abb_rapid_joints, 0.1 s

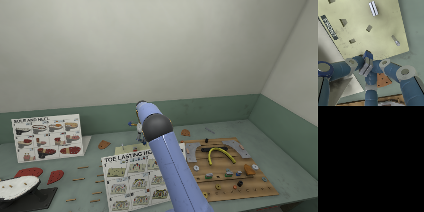R joints -22 47 -16 72 14 64 55, 609 134 161, -3 1 -100, 64 -77 -3, 6, tips 0 -20 146, 5 4 145, -6 4 145. Torso joints 585. Base. Camera 28 137 808, 82 -14 -56, -16 -99 0
MoveAbsJ [-22.5,47.1,-16.0,71.8,14.1,64.3,55.0], vmax, fine, tool0;
g_MoveTo 5.8;
Set_thumb [0.0,-19.6,145.5];
Set_index [5.2,3.7,144.7];
Set_middle [-5.5,3.8,144.5];
Set_torso [584.8];
Set_base [0.0,0.0,0.0];

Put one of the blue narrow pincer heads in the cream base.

MoveAbsJ [-23.9,51.8,-15.6,70.0,15.7,60.8,59.2], vmax, fine, tool0;
g_MoveTo 3.8;
Set_thumb [0.0,-5.1,138.4];
Set_index [-11.4,-6.4,132.8];
Set_middle [10.7,-5.9,133.1];
Set_base [0.1,0.0,0.0];
